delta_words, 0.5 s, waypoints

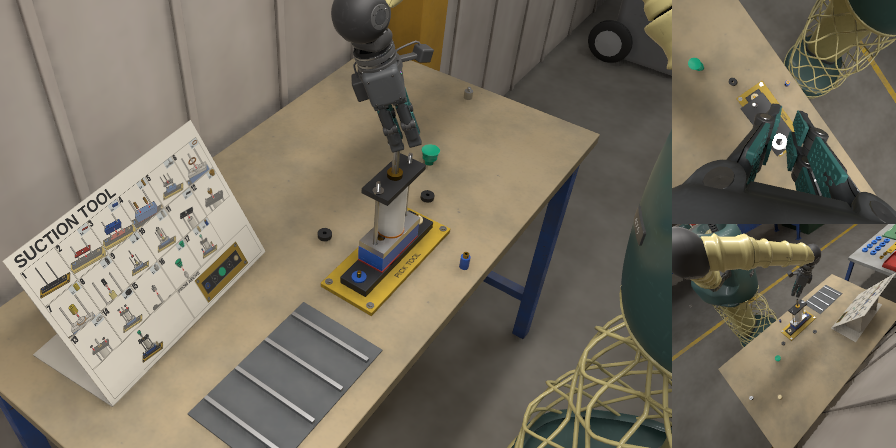R 117 739 985, 34 94 0, 1 -1 -100, 19. Base. Camera 1058, 0 69 72, 100 -1 0

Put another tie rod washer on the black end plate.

R right 43 down 38 away 45 tipnear 1 cw 17 tipright 7 close 9 B500500500
